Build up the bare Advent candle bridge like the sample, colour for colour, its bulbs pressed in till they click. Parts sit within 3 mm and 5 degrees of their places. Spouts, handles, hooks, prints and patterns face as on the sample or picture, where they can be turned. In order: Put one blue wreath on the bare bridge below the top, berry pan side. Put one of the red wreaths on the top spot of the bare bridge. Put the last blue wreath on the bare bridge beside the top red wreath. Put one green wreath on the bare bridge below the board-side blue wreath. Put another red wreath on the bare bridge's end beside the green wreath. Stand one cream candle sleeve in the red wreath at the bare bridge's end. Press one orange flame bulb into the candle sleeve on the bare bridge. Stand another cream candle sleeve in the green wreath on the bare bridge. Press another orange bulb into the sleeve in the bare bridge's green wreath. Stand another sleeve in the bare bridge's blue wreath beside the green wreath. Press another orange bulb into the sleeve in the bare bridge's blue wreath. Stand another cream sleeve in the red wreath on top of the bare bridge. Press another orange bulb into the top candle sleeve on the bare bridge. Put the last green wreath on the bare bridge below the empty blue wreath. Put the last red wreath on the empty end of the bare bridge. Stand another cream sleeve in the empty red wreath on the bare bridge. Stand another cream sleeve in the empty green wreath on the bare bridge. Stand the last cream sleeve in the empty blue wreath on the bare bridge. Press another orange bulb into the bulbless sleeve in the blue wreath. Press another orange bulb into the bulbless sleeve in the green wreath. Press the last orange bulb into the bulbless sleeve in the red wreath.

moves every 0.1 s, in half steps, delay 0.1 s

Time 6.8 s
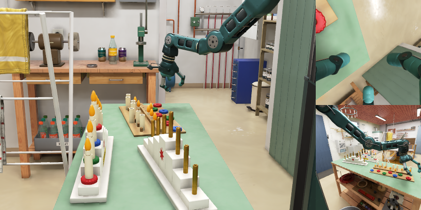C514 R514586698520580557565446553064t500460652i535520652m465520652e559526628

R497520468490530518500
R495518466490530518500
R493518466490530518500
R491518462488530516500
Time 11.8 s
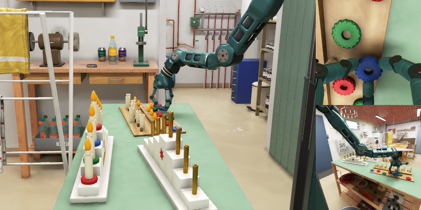C514 R503604664500600500599500483035t500475652i523513652m477513652e568538616

R502394482500494500500
R503398468498490500500
R501408448498484498500
R502420430498478498500
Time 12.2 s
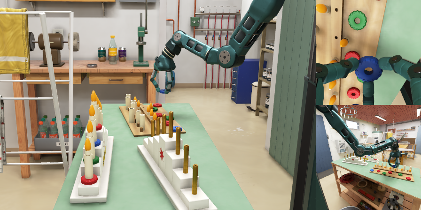C514 R504580657499600500600501491035t500475652i523513652m477513652e569540613

R504434414500472498500
R504446404500470500500
R504456398498468500500
R505464396498466498500
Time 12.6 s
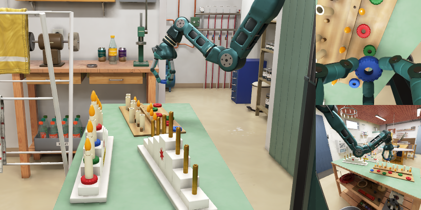C514 R505568641499600501600501509035t500475652i523513652m477513652e569542608

R505472394498466498500
R505476392498466498500
R503480390498466500500
R505482392498466500500
